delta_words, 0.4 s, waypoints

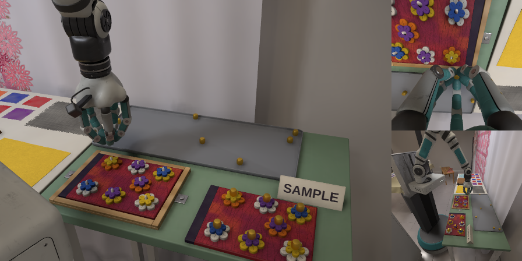R -203 419 656, 0 100 1, -37 -1 93, 9, tips 0 -13 147, 12 -4 146, 7 10 146, -7 10 147, -12 -4 146. Base. Camera 491, -2 53 85, 100 3 0

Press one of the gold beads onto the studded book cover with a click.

R right 5 down 13 near 27 tipaway 0 close 9t500508496i488504493m493491494r509488491l511503494 B500500500
